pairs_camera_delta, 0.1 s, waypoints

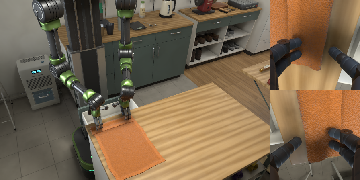R -243 227 1435, 5 86 51, 45 44 -78, 46, tips 0 -32 146, 12 31 147, -12 31 147. L -68 175 1507, 5 86 51, -45 -43 78, 46, tips 0 32 146, 12 -31 147, -12 -31 147. Base. Camera 1901, 2 -78 -62

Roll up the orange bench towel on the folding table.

R: position x=+0 y=+7 z=+5 rotation rx=+0.7 ry=-0.2 rz=+0.3 grip=+1 thumb thumb_x=+0 thumb_y=-1 thumb_z=-1 index index_x=+0 index_y=+0 index_z=+0 middle middle_x=+0 middle_y=-1 middle_z=+0 | L: position x=+0 y=+7 z=+5 rotation rx=+0.6 ry=-0.2 rz=+0.3 grip=+1 thumb thumb_x=+0 thumb_y=+0 thumb_z=+0 index index_x=+0 index_y=+1 index_z=+0 middle middle_x=+0 middle_y=+1 middle_z=+0 | base forward=+0 left=+0 turn_left=+0.0
